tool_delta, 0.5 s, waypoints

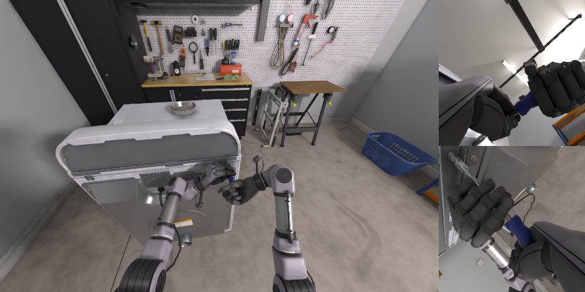R -2 466 302, -94 -21 -26, -24 97 8, 0, tips 19 64 106, 21 40 64, 5 37 65, -11 34 61, -27 36 53. L 57 485 394, 98 3 18, -3 100 0, 0, tips 14 -46 122, 21 -50 125, 5 -46 124, -11 -47 122, -30 -57 109. Base. Head 0 40. Camera 1385, 0 64 76, 100 0 0

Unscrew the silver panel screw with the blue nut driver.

R502503501497495497502t490458517i500504497m500504498r500503495l500501502 L494494491499499500501t507464477i498521489m500508495r501506498l500503499 B500500500
